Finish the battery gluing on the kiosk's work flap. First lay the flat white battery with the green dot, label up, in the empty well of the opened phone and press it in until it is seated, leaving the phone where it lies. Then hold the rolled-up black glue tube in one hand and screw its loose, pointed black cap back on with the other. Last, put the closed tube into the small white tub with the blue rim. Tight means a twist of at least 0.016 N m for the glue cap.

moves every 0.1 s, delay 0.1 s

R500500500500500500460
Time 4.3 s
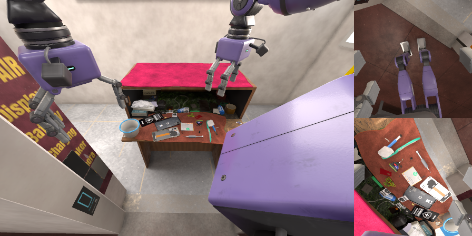C542 R548557360500600500428500430128e594474293 L449552307500600500572500570128e396505243

R498505502500498500460e503505505
R494512504500496500460e507513513
R489523507501492500460e511525523
R484533511501488500460e508529530
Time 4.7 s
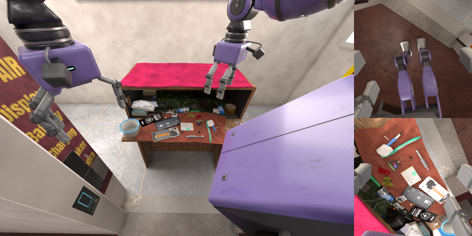C542 R546561361500600500431500427106e596477296 L449552307500600500572500570128e396505243

R480540514501486500500e499525533
R478544515502484500500e493523534
R479546516502484499500e491523534
R479545515502484499500e489525534
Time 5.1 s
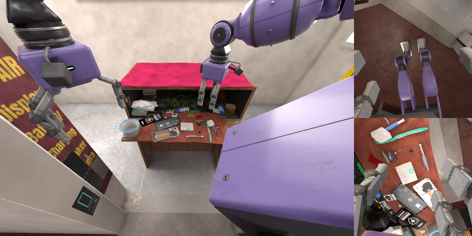C542 R539576366500600502447502415075e596488309 L449552307500600500572500570128e396505243

R478545515502484500500
R478545515502483500500
R478546516502483500500
R478546516502484500500
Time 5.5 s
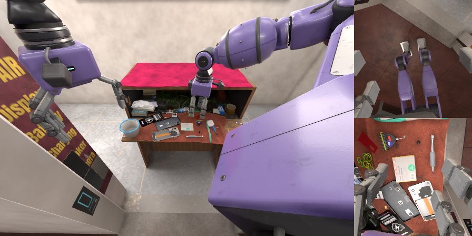C542 R528599374500600504472504404075e592502324 L449552307500600500572500570128e396505243

R479543515502485500500
R481540514502486500500
R485532511502488500500
R490523508502491500500
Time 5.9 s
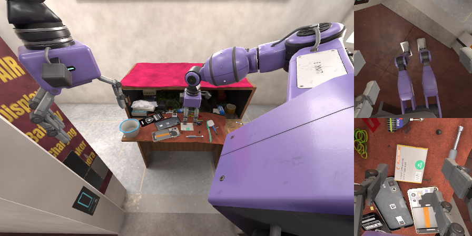C542 R519617380499600506494506400075e586520335 L449552307500600500572500570128e396505243

R494513505
hold
hold
R501499500501499500500
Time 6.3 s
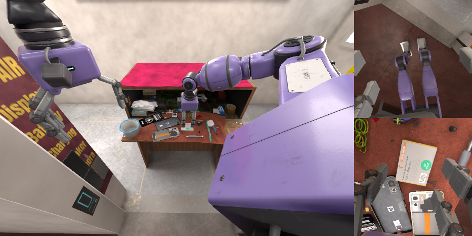C542 R517622382499600507500507400075e584526338 L449552307500600500572500570128e396505243

hold
R500502500500500500500
R500508500499500501500
R501514500
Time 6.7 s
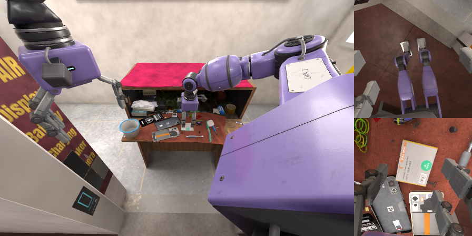C542 R517622382499600508501508400075e584526338 L449552307500600500572500570128e396505243

R501518500499501501500
R501518500
R500515500
R500511500
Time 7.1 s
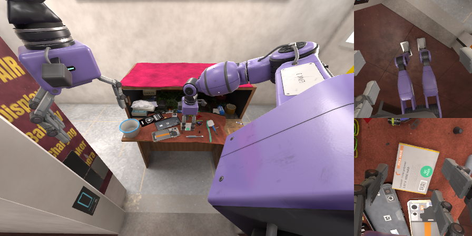C542 R517629382498600506500506400075e583530339 L449552307500600500572500570128e396505243

R500509499
R500508500
hold
hold
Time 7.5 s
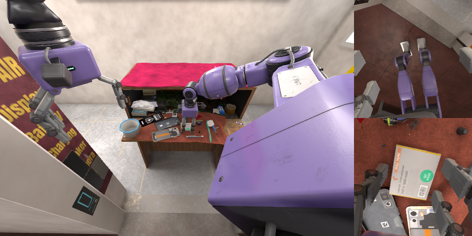C542 R517633382498600506500506400075e582532340 L449552307500600500572500570128e396505243

hold
R500500500500500500482
hold
hold
hold
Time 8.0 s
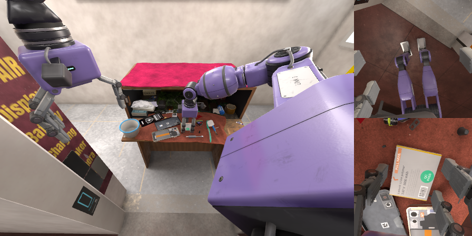C542 R517634382498600506500506400073e582533340 L449552307500600500572500570128e396505243

hold
hold
hold
R500500500500500501493
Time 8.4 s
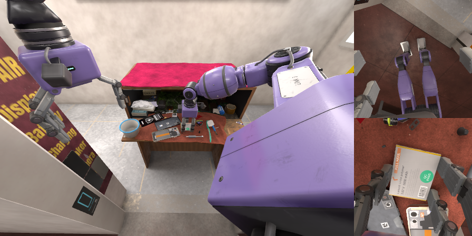C542 R517634382498600506500506400062e582533340 L449552307500600500572500570128e396505243

R500500500500500501504
R500500500500500500500
R500500500
hold
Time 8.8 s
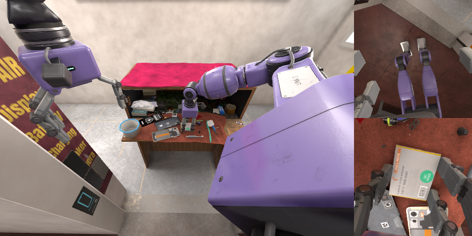C542 R517634382497600506500506400062e583532339 L449552307500600500572500570128e396505243

hold
R500492500
R499484500
R495480498500499500500
R488482494499497500500
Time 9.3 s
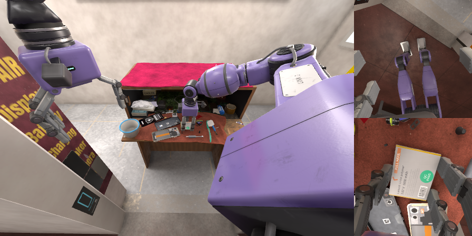C542 R517631382497600506500506400062e583530339 L449552307500600500572500570128e396505243

R477487490499494499500
R466493486498492499500
R459498482498491499500e479520512
R457499481498490499500
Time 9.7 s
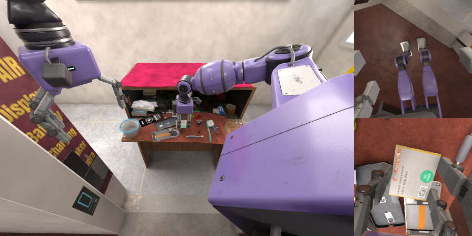C542 R508625378498600504508505400062e580533341 L449552307500600500572500570128e396505243

R457499481498490499500
R458499482498490499500
R463500484499491499500
R471502487499493500500
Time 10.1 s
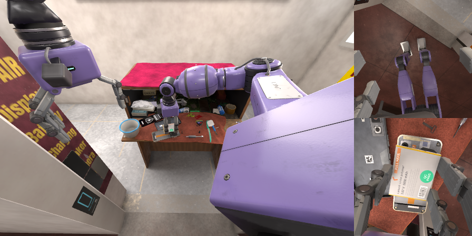C542 R491624370499600501521502402062e568542346 L449552307500600500572500570128e396505243

R483506492
R493509497499499500500
R498507499
hold
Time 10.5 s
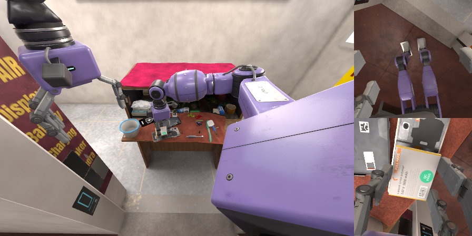C542 R480626366500600500529500404062e561548348 L449552307500600500572500570128e396505243

hold
hold
hold
R500505501
R500509501
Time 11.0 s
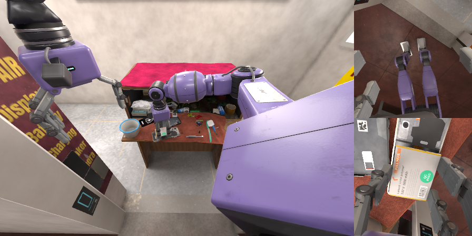C542 R480627366500600500529500404062e561548348 L449552307500600500572500570128e396505243

R500511501
R500509501
R500507500
R500505500
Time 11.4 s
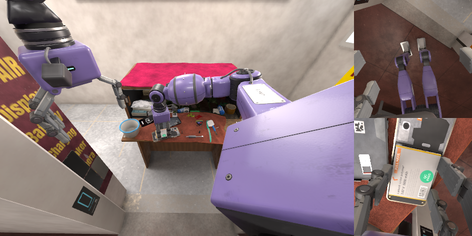C542 R480631366500600500529500404062e560551348 L449552307500600500572500570128e396505243

R500503500
hold
hold
hold
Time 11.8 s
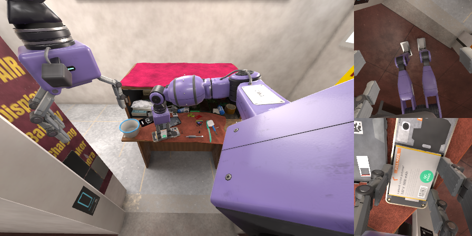C542 R480633366500600500529500404062e560551348 L449552307500600500572500570128e396505243

hold
R500501500500500500510
R500501500500500500507
hold
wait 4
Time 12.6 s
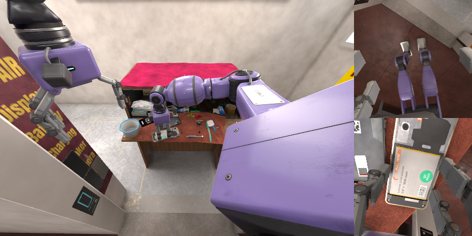C542 R480633366500600500529500404069e560551348 L449552307500600500572500570128e396505243

hold
R500494500
R500489500
hold
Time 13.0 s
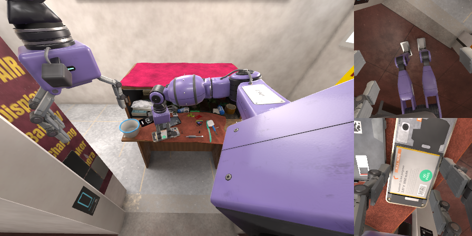C542 R480631366500600500529500404070e560551348 L449552307500600500572500570128e396505243

R500498500
hold
hold
R500500500500500500461
hold
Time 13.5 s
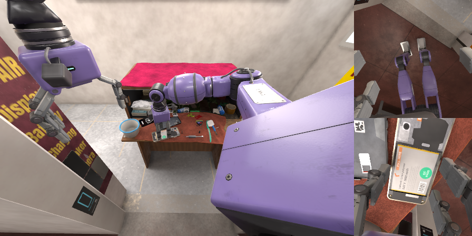C542 R480630366500600500529500404069e561550348 L449552307500600500572500570128e396505243

hold
hold
hold
hold
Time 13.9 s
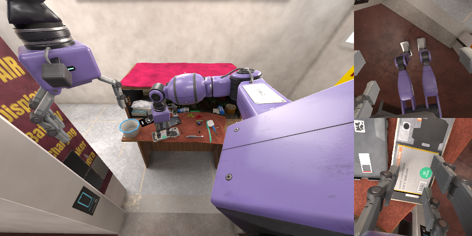C542 R480630366500600500529500404034e561550348 L449552307500600500572500570128e396505243

hold
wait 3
R500502500
R500506500
R500509500
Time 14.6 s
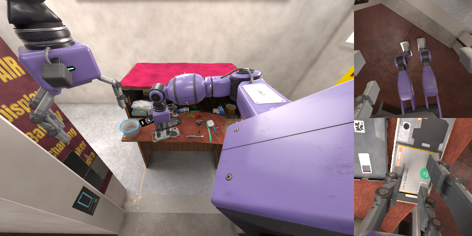C542 R480630366500600500529500404031e561550348 L449552307500600500572500570128e396505243

R500508500
R500507500e498498501
R500507500e500500500
R500510500e498504500
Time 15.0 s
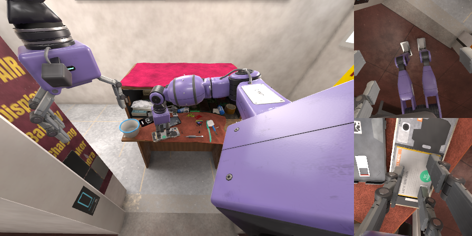C542 R480633366500600500529500404031e560551348 L449552307500600500572500570128e396505243

R500513500
R500514500
hold
R500514500500500500497
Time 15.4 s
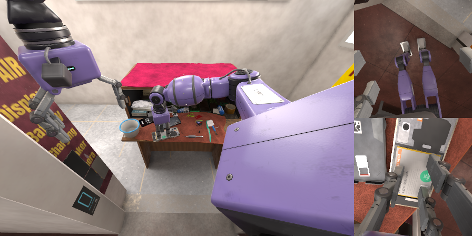C542 R480633367500600500529500404031e559551349 L449552307500600500572500570128e396505244

R500514500500500500509
hold
hold
hold
hold
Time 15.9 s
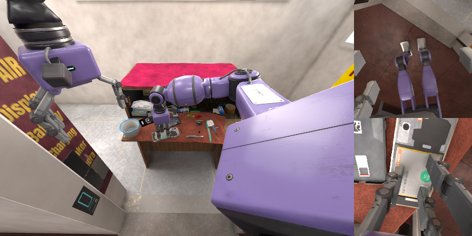C542 R480633367500600500529500404030e559551349 L449552307500600500572500570128e396505244

R500514500499500500497
R500514500500500500509
hold
hold
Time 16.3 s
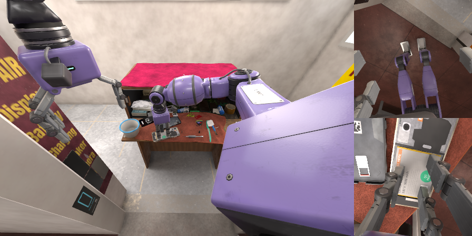C542 R480633367500600500529500404031e559551349 L449552307500600500572500570128e396505244

R500505500500500500510
R500495500499500500505
R501483500
R503473501
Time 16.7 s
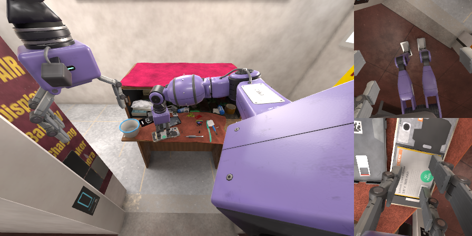C542 R480632366500600500529500404039e560550348 L449552307500600500572500570128e396505243

R510474503
R518482507500501500500
R531491514500503500500
R542497518500504500500
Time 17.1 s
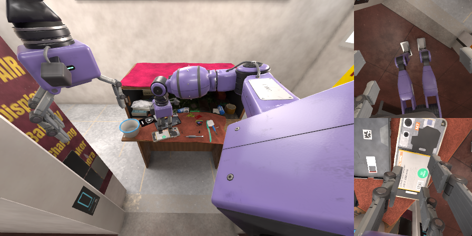C542 R483622367500600500529500404034e565544347 L449552307500600500572500570128e396505243

R547498519500504500500
R547499519500504500500
R547499520500504500500
R546499520500504500500
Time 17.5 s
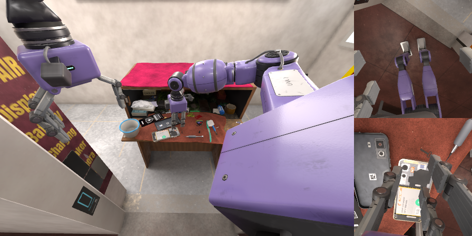C542 R504621376500600500523500403034e577534342 L449552307500600500572500570128e396505243

R546500519501504500500
R545502518501505500500
R542504517502505500500
R538505515503504500500
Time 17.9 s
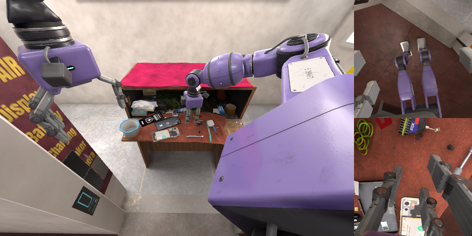C542 R524621384499600501516501401034e585524337 L449552307500600500572500570128e396505243

R529506511503503500500
R520504508502503500500
R511502505
hold
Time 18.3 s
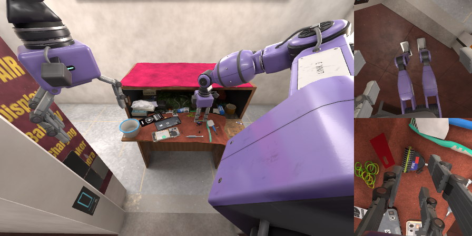C542 R537623389499600504511505401034e588518334 L449552307500600500572500570128e396505243

R500501500501500499500
hold
hold
R499508503
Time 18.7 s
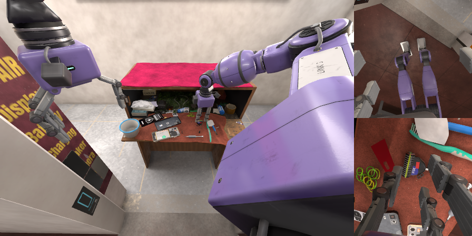C542 R538623390500600505510505401034e588518334 L449552307500600500572500570128e396505243

R500516506
R500520507
R500517506
R500514503
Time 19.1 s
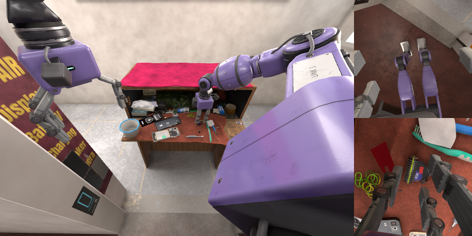C542 R538629392500600505510505401034e587523335 L449552307500600500572500570128e396505243

R500510501
R500506501
R500502500
hold
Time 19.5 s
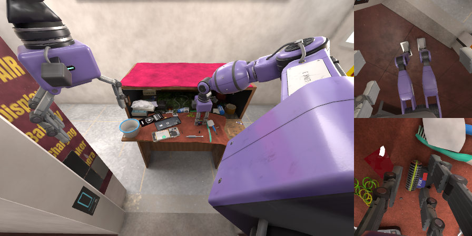C542 R538633393500600505510505401034e586527337 L449552307500600500572500570128e396505243

hold
hold
R500500500500500500475
hold
hold
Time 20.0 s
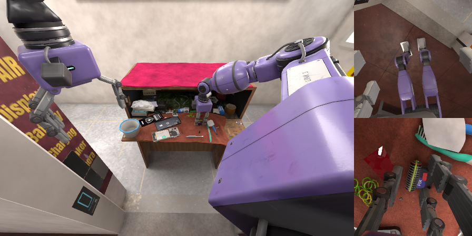C542 R538633392500600505510505401034e587527336 L449552307500600500572500570128e396505243

hold
hold
hold
hold
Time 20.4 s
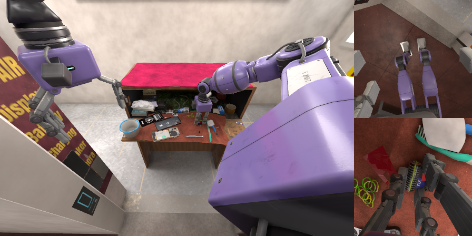C542 R538633392500600505510505401018e587527336 L449552307500600500572500570128e396505243

hold
R500495498 L504503503505504500460
R500489496 L508506506510510500460
R500484494500498500500 L512509509517515499460
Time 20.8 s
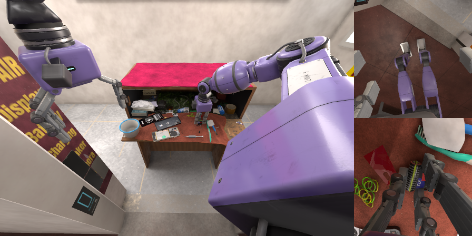C542 R538633392500600505510505401017e587526336 L450553308500600503573498568128e396505243

R499482491500496500500 L515512513522519498500
R497484487500492501500 L517514515524522498500
R495486484501487501500 L518515515525523499460
R495488481502483501500 L519514515526523499460
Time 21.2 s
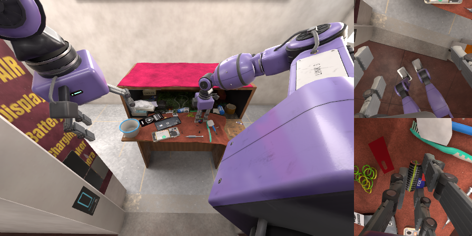C542 R537625388499600506517506402017e588519334 L456558313506595531589480542100e391512238

R494488479502481501500 L519514515526524498460e484532479
R493488477501480501500 L519514514526524498460
R493488478501480501500 L519514514526523498460
R494489478501480501500e505484489 L519514514526523500460
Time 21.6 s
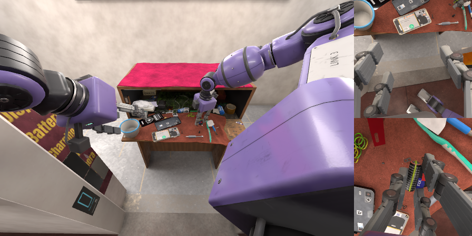C542 R535620379495600508543510410017e589509330 L465564320524577559596471498076e384526230

R493489478502479501500e504485489 L519514513526523502476
R492488478502479501500 L518515512526521504500
R494488478501480501500 L517516511526520507500
R493488479501480502500 L516518511527518511500
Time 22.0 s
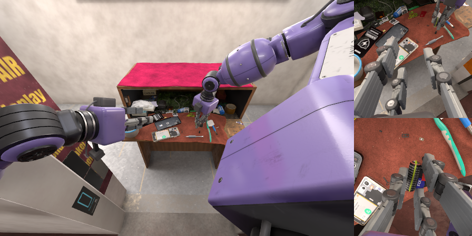C542 R532615369491599510569513429017e591502325 L473570325545552572589482457034e382543224

R494489478502480501500 L515519511527517513500
R493489479502480501500 L515519510527516514500
R492489480501480501500 L514519509527515515500
R491489481501480500500 L514520509527515515500
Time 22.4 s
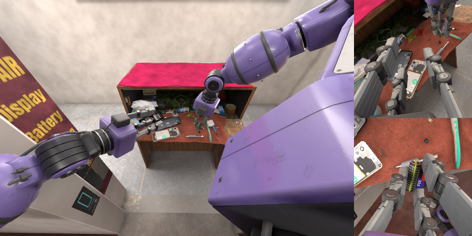C542 R529610360487599509587516453017e592495320 L480577330558531575573520435034e384556224

R490490484501480499500 L515519509527515515500
R489491486501479499500 L515519509527515516500
R488492488500479499500 L515519509527515516500
R487492490500480498500 L515519509527515515500
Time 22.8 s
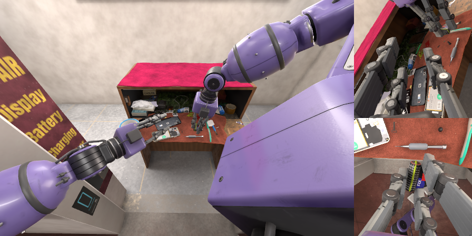C542 R525606353485599507596516479017e592492317 L486584333568517571552557436034e388563228

R485492492500480497500 L515519509526515515500
R485493493500480497500 L514518509526515515500
R485493494500481497500 L515518509526515515500
R487494494500483497500 L515518508525514515500
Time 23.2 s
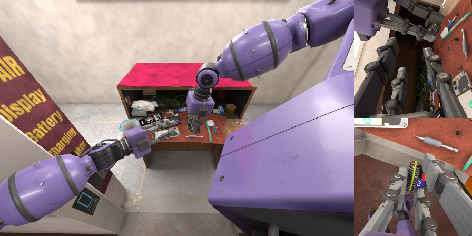C542 R519602349487599503599512510017e592496320 L492592337581507558522588458034e394568237

R489495495500485498500 L513517507524513514500
R491496496500488499500 L510513506518510511500
R494497498500492499500 L507509504512507507500
L503504502506503504500
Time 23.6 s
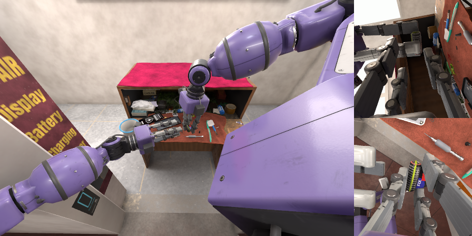C542 R514599347491600501594509534017e591500324 L498600340590506542497600493034e401571246

R499500499500499500500
L500500500500500500500
R500500500 L500500500
hold
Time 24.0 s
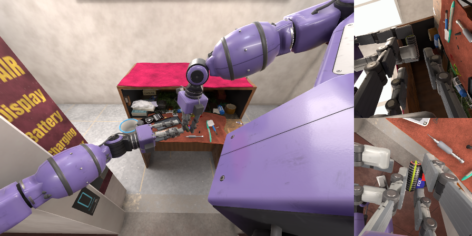C542 R512599346491600500592508539017e591501324 L500602341592508539491600501034e403572247

L501500500
L506500502
L511500505
L513501506
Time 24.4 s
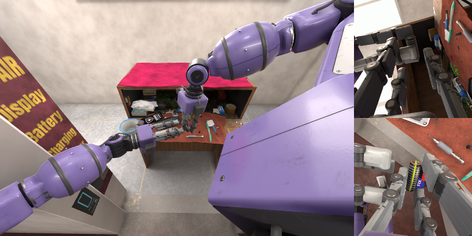C542 R512599346491600501592508539017e591501324 L501602341592507539492600501034e404572248

L512501505
L509501504
L509500504
L508501504
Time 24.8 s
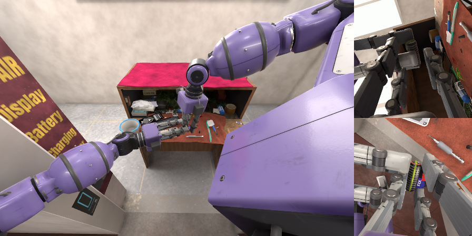C542 R512599346491600500592508539017e591501324 L506602343592507539492600501034e407573251

L508501503
L505500502
hold
hold
